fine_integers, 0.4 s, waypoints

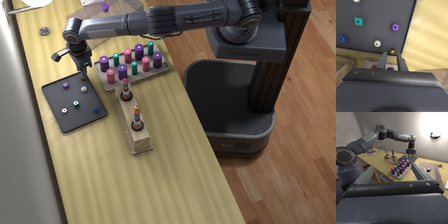R 268 -79 301, 33 94 -10, 94 -33 -6, 110. L 637 343 57, 0 0 -100, 59 -81 0, 28. Base. Camera 289 1452 1537, 1 -54 -84, -100 -6 3
26809,-7869,30072,-15573,-10369,-13512,11000,63708,34275,5678,-29852,-9752,-67,2800,0,0,0

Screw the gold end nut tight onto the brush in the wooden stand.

26838,-7846,30066,-15567,-10372,-13520,11000,63784,34285,1896,-29849,-9755,-41,2800,-1,3,0
